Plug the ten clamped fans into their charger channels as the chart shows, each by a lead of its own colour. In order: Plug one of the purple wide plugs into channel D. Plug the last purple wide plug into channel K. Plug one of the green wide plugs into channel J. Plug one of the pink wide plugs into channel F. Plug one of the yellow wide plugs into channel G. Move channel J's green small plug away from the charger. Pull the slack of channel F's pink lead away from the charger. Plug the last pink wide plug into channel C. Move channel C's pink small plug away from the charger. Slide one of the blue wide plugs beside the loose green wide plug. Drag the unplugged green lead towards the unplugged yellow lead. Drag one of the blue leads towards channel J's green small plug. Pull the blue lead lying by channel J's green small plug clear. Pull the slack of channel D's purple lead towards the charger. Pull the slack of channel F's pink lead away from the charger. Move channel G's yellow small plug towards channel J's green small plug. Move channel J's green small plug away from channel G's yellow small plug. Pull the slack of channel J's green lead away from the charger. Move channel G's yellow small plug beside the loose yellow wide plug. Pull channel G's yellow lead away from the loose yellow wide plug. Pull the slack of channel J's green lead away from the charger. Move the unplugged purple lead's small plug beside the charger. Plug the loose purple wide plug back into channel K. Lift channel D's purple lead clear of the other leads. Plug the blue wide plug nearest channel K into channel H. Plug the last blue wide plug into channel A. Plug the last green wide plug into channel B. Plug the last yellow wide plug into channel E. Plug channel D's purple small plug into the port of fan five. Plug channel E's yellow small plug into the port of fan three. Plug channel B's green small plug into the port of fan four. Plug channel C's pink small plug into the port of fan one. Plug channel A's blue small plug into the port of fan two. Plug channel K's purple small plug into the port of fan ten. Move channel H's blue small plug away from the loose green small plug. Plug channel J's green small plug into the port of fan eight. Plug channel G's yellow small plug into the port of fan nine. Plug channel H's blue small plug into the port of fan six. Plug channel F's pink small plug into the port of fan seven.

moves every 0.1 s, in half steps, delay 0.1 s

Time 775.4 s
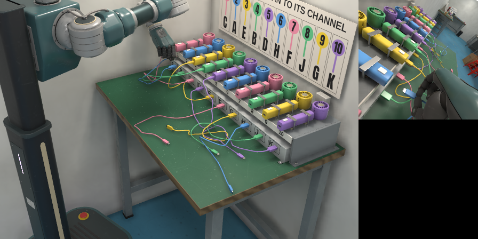C533 R491694657508600504554499416000t518539607i519552608m507546562r490544555l478542550e494615605

R527498515
R517498509498498499500
hold
hold
hold
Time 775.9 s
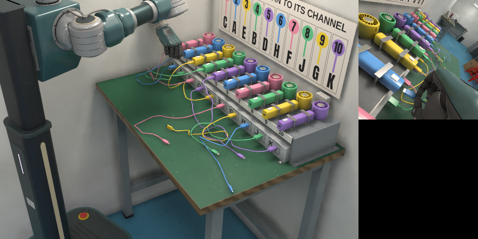C533 R497694660507600501558497418000t518539607i519552608m507546562r490544555l478542550e493616606

R501500502
R506500505
R506500505
R503498503
R503498503
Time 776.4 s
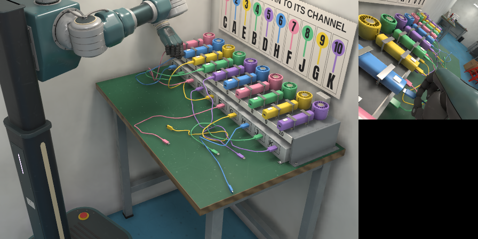C533 R498694661507600501558497418000t518539607i519552608m507546562r490544555l478542550e493616606

R503498503
R502500501t501509495i502492495m500499501r500499501l501500501
R502500501t500506497i501495497m500499502r500499502l501499502
Rt500504497m500499504r500498504l501499503
Rt500505497m500499505l501499503
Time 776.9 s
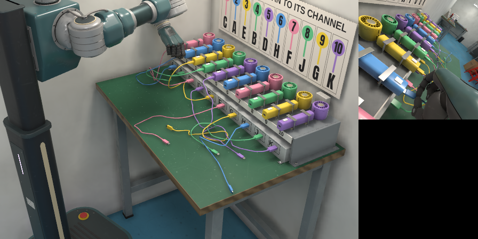C533 R499694661507600501558497418000t517539607i520553608m507545563r490543557l478541551e492617606

Rt501506497i501494497r500499503l501499503
Ri501493496m499500503
Rt501507496
R501498502502500499500t502508496
R499498504i502492495
R499498504501502498500t502509495i502491495
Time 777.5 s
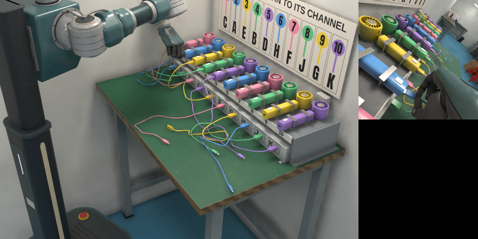C533 R499694661508600502558497418000t517539607i519552608m506544568r490541561l479540555e492617606

R500500506501504498500
R500500508501504498500t501510494i501490493m500500499
R500498508501504498500
R502498508503504497500t502509495i502491494
R504498507503504497500t501506497i501494496
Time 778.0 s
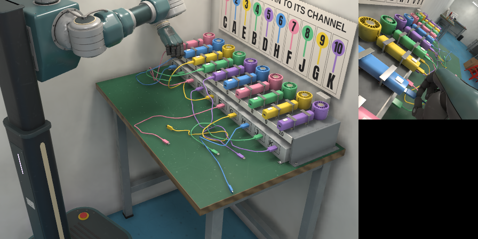C533 R498694662509600502556497417000t517539607i519553608m506544568r490541561l479540555e491617607

Rt501504498i501495497m500500501r500500501
hold
Rm500499502r500499501l500500501
hold
Rt501505497i501493496m500500501
R503500503
R502500501t502506496i502492495
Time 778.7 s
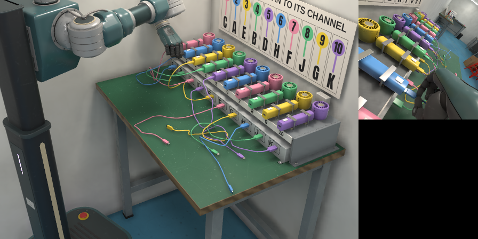C533 R498694662510599503554497416000t517540606i519553609m506543570r490541562l479540556e491617608

R501500498500498500500
R501498496500496500500t502508496i502491495m500500499r500501499
R503498497500496500500
R503498497t501509495i500490494l500500499
R504498499500498500500t501510494i499489493m500500499
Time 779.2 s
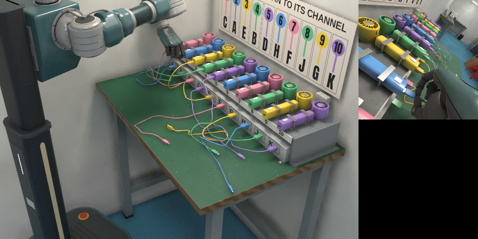C533 R498694661510599503556497417000t518540607i522553609m506544569r490541561l479540556e492617607

R502498499500496500500
Rt503511493i503488492r500500499
R502496499
Rt503513492i503487491m500500499l500500499
hold
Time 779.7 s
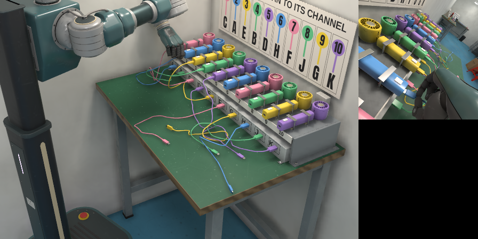C533 R499694661510599504557497418000t516539607i519553609m506544568r490541560l478540555e493616606

hold
R500498500507502504500t503514491i503486490m500501499r499501499
R500498500516502510500
R501496498519500513500t503515490i503485489m500500499r500501498l500501499
R502496499518500511500
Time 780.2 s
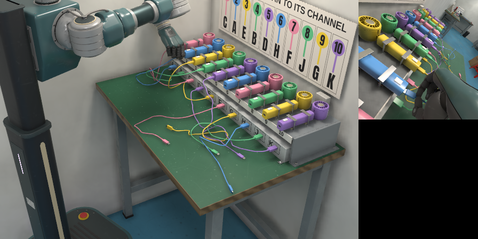C533 R499694661506599510557505418000t517540607i519553609m506544566r490542559l478540554e495616604

R502498501511500507500t503517489i503484488m500500499
R501498504
Rt504518488i504483487m500500499l501500499
hold
Rt504519487i504482486m500500499r500500499
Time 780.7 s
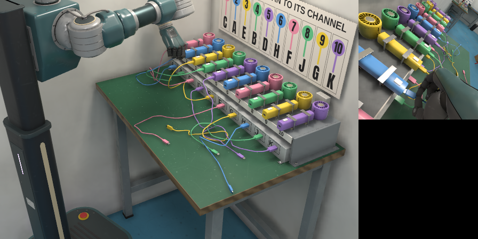C533 R499694662501599516557512419000t516540607i519553609m506544565r490543558l478541553e498615600

R502498501
Rt504520486i504481485m500501499l500501499
hold
R505498503502502499500i505480484m500500499r499501499
R506498505502506499500
R504498505502510499500
R502498508500512500500
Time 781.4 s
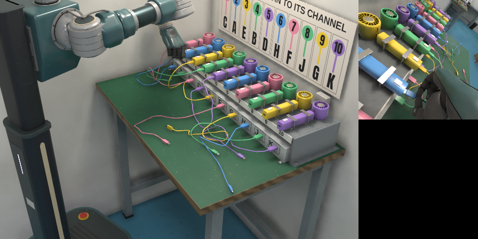C533 R499694662501599516555513418000t516540607i519553609m506545563r490543557l478542551e499615600

R504498507500514500500
R504498507500514500500
R504498507501512498500
hold
hold
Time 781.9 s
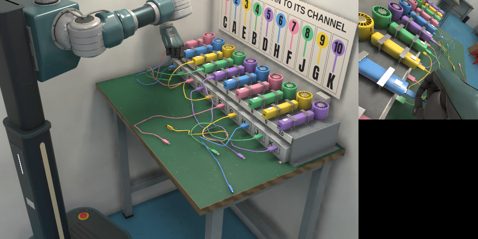C533 R498694663503599516547513413000t516540607i519553609m506545563r489543557l478542551e497617602

hold
R507496504501502498500
R510496505505502494500
R510496505505502490500
R512496505505502490500
R512496507505502490500
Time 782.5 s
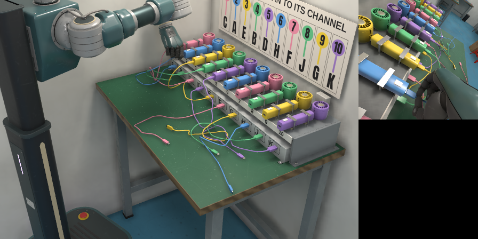C533 R499694663506598518546513412000t516540607i519553609m506545563r489543557l478542551e497616602

R507496504505502490500
R510494505
hold
R507494502
R504494501
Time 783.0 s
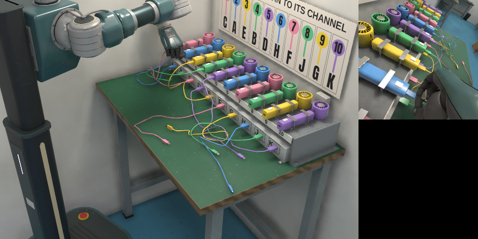C533 R499694664512597520546513412000t516540607i519553609m506545563r489543557l478542551e496616602

hold
hold
R502494499i505480484r500500499
Rt503514490i503487489m500500502r500499501l501499501
Rt502501497i500501496m500497504r501496504l501498505
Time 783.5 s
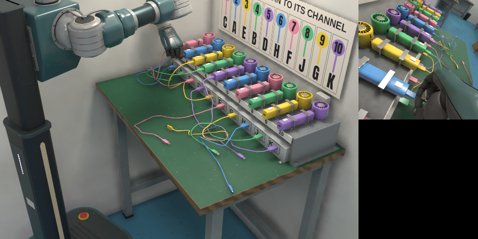C533 R499694663512597520546513412000t516540607i519553609m506545563r490543556l478542551e497616602

R500494500t501490501i499511499m500499509r500498508
R499486498t501487502i498513499m500500508r500499507
R494478495t501487503i499513501l500500502
R485468492t501494500i500505500m500500502r500500502l500500502
R476464489t500499499i500500501m500500501r500500502
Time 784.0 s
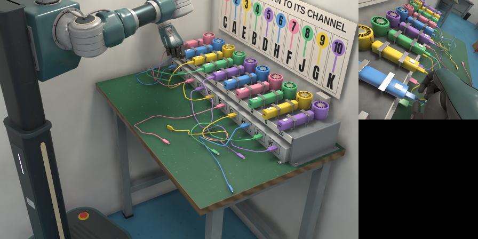C533 R500692663512597521546513412011t517528608i517566607m506543573r490540565l479540557e497614601

R481472491t500501499i500498500m500500501r500500501l500500502
hold
Rl500499501
Rt500501500
hold
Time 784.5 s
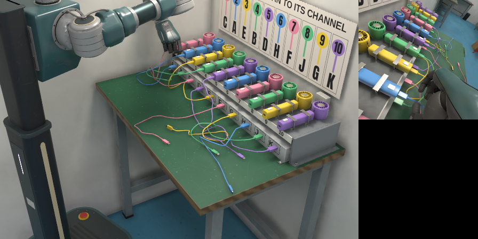C533 R497687662512597521546513412012t518528607i518566608m506543574r490540566l478540559e498611600

R498490499e497488503
R498476499e497472503
R496458501e499460502
R496448499e500454500
R498440499e500448500
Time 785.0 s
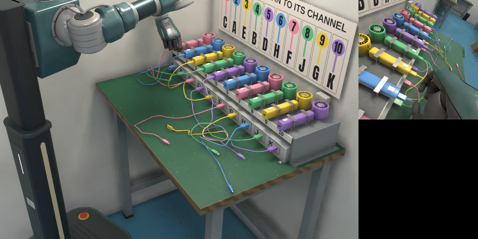C533 R497684662512597521546513412011t518528607i518566608m506543574r490540566l478539559e498606600

R498444499e500450500
R498450501e498454501
R496460501e499462502
R496458501e499462502
R496462499e499462502
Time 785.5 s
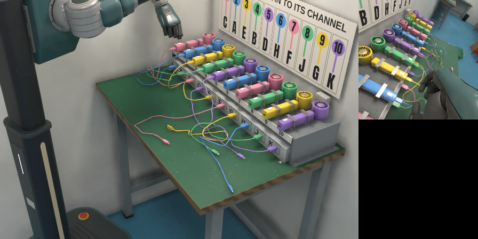C533 R497669662512597521546513412011t518528607i518566608m506543574r490540566l478539559e498593600

R498474499e499472502
hold
hold
hold
hold
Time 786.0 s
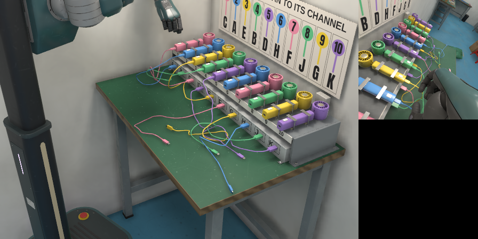C533 R497664662512597521546513412011t518528607i518566608m506543574r490540566l478539559e498588600

hold
R506506456500510500500
R514514414499518498500
R521518389499524498500
R521518389498524501500
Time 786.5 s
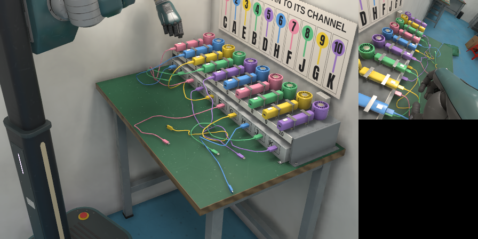C533 R499666651515597520539513409011t518528607i518566608m506543574r490540566l478539559e502587595

R519520392498524501500
R518520394498524499500
R517518397498524499500
R519518396496526501500
R522520395498526501500e526504419
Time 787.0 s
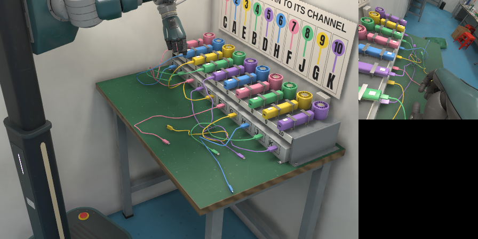C533 R504671626519597516521512403011t518528607i518566608m506543574r490540566l478539559e513588575

R527522396498528499500
R534524400498530499500
R542526404498532501500
R547528406500532500500
R547526408500532500500
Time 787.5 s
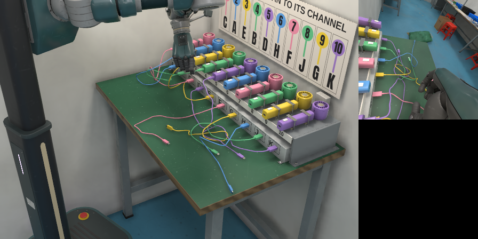C533 R515678597522597509493511401011t518528607i518566608m506543574r490540566l478539559e519591553

R547526406500532500500
R547528406500534500500
R547528408500534500500
R547528408500532500500
R547528406498532499500
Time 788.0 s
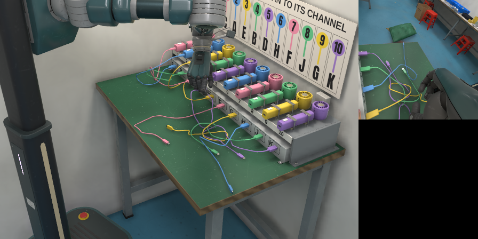C533 R528685573523597503464511407011t518528607i518566608m506543574r490540566l478539559e518595530

R547528406498532499500
R547528415500532500500
R545530422502530499500
R541534429500528500500e487522471
R539536436499526498500
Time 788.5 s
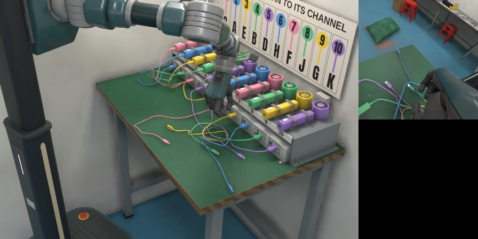C533 R540693551523597496440511421011t518528607i518566608m506543574r490540566l478539559e515599515

R539538442499524498500
R539538444499522498500
R538538445500522500500
R537534449500522500500
R524520468
